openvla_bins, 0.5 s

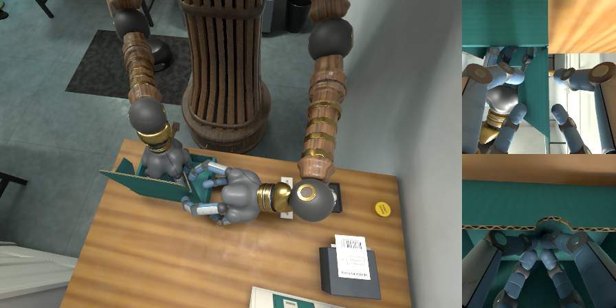R -176 91 736, 4 63 78, 60 61 -52, 13, tips 0 -16 178, 17 0 179, 0 17 179, -17 0 179. L -84 100 593, -85 4 53, 21 94 27, 64, tips 0 42 179, 42 0 179, 1 -41 178, -42 0 179. Base. Camera 1531, -4 -39 -92

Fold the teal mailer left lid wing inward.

128 128 128 128 128 128 37 128 128 128 128 128 128 128 128 128 128 128 128 120 127 129 128 127 128 80 128 126 128 125 128 128 128 131 129 131 128 128 128 128 128
